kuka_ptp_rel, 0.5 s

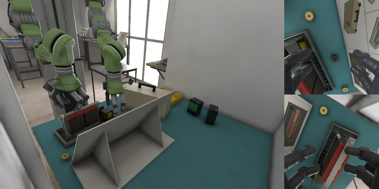R joints -1 3 38 66 129 136 -80, 533 -196 172, 1 -1 -100, -87 -49 0, 48, tips 18 -34 134, 18 30 131, -18 30 131, -18 -30 130. L joints -24 42 18 23 149 101 -26, 611 -33 142, 0 0 -100, 95 -31 0, 82, tips 19 49 146, 18 -49 146, -18 -49 146, -18 48 146. Torso joints 834. Base. Camera 1060 -357 494, -59 67 -45, 72 69 7

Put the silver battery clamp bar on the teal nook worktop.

R: PTP_REL {A1 -5.97, A2 -5.62, A3 -2.39, A4 8.92, A5 -0.86, A6 1.43, A7 25.70}
R: GRIP(42.1)
R: SET_thumb({thumb_x 0.0, thumb_y -0.1, thumb_z -1.5})
R: SET_index({index_x 0.0, index_y -0.8, index_z 0.0})
R: SET_middle({middle_x 0.0, middle_y -1.0, middle_z 0.3})
R: SET_ring({ring_x 0.0, ring_y -1.4, ring_z 1.3})
L: PTP_REL {A1 0.01, A2 0.06, A3 -0.06, A4 -0.03, A5 0.02, A6 -0.04, A7 0.00}
L: GRIP(82.1)
